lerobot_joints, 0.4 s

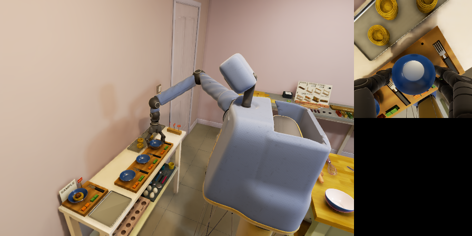R joints 102 53 -120 112 -69 -1 -81, 678 -351 71, -1 0 -100, -67 -74 0, 91, tips 0 -57 177, 15 56 178, -15 56 178. Torso joints 776. Base. Camera 75 838 994, 30 -84 -46, -93 -36 5
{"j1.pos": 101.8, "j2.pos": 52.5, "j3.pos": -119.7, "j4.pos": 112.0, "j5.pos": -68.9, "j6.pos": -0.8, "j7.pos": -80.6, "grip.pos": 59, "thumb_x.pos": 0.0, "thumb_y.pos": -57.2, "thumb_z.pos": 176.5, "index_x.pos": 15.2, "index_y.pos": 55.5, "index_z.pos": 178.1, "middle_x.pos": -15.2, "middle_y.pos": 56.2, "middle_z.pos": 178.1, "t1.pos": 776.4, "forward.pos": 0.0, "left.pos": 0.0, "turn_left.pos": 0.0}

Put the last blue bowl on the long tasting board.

{"j1.pos": 101.4, "j2.pos": 52.4, "j3.pos": -119.7, "j4.pos": 111.9, "j5.pos": -68.7, "j6.pos": -1.2, "j7.pos": -80.5, "grip.pos": 49, "thumb_x.pos": 0.0, "thumb_y.pos": -48.0, "thumb_z.pos": 176.4, "index_x.pos": 15.2, "index_y.pos": 46.6, "index_z.pos": 178.1, "middle_x.pos": -15.2, "middle_y.pos": 47.8, "middle_z.pos": 178.1, "t1.pos": 776.6, "forward.pos": 0.0, "left.pos": 0.0, "turn_left.pos": 0.0}
